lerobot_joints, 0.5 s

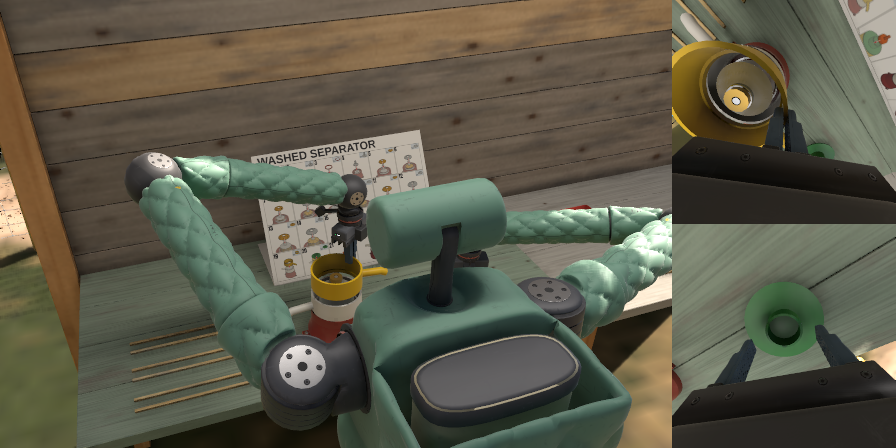R joints 85 74 -100 130 -101 80 -106, 561 -364 72, 1 0 -100, -30 -95 -1, 84. L joints 112 22 -113 113 104 -70 121, 648 -55 204, 1 0 -100, 60 -80 0, 5. Torso joints 629. Base. Camera -657 407 1199, 80 -26 -54, -32 -95 -2
{"right_j1.pos": 85.5, "right_j2.pos": 74.2, "right_j3.pos": -99.6, "right_j4.pos": 130.1, "right_j5.pos": -100.8, "right_j6.pos": 79.6, "right_j7.pos": -105.5, "right_grip.pos": 76, "left_j1.pos": 112.1, "left_j2.pos": 22.3, "left_j3.pos": -112.5, "left_j4.pos": 112.9, "left_j5.pos": 103.6, "left_j6.pos": -69.7, "left_j7.pos": 120.8, "left_grip.pos": 4, "t1.pos": 629.1, "forward.pos": 0.0, "left.pos": 0.0, "turn_left.pos": 0.0}

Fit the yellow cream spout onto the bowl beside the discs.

{"right_j1.pos": 85.5, "right_j2.pos": 74.2, "right_j3.pos": -99.6, "right_j4.pos": 130.1, "right_j5.pos": -100.8, "right_j6.pos": 79.6, "right_j7.pos": -105.6, "right_grip.pos": 76, "left_j1.pos": 111.8, "left_j2.pos": 22.4, "left_j3.pos": -112.6, "left_j4.pos": 112.7, "left_j5.pos": 103.9, "left_j6.pos": -69.8, "left_j7.pos": 121.2, "left_grip.pos": 0, "t1.pos": 629.2, "forward.pos": 0.0, "left.pos": 0.0, "turn_left.pos": 0.0}
